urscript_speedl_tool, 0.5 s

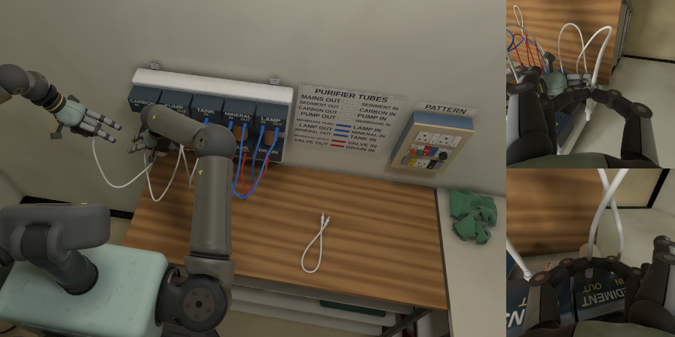R -326 1112 831, -21 95 22, -98 -22 3, 0, tips 0 -11 129, 23 93 137, 0 7 131, -23 88 140. L -475 940 759, 43 90 1, -88 42 22, 0, tips 0 11 129, 23 -78 145, 0 -7 132, -23 -79 145. Base. Camera 1329, 1 83 56, 100 -2 0

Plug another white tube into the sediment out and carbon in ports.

speedl(in_tool([0.000, -0.001, -0.002, 0.00, 0.00, 0.00]), a=5) # right
rq_move(255) # right
set_thumb([0.000, 0.004, -0.005]) # right
set_index([0.000, -0.017, 0.011]) # right
set_middle([0.000, -0.006, -0.007]) # right
set_ring([0.000, -0.004, 0.002]) # right
speedl(in_tool([0.003, -0.001, -0.002, 0.00, 0.00, 0.00]), a=5) # left
rq_move(255) # left
set_thumb([0.000, 0.000, 0.000]) # left
set_index([0.000, 0.000, 0.000]) # left
set_middle([0.000, 0.000, 0.000]) # left
set_ring([0.000, 0.000, 0.000]) # left
set_base([-0.002, 0.000, 0.000])
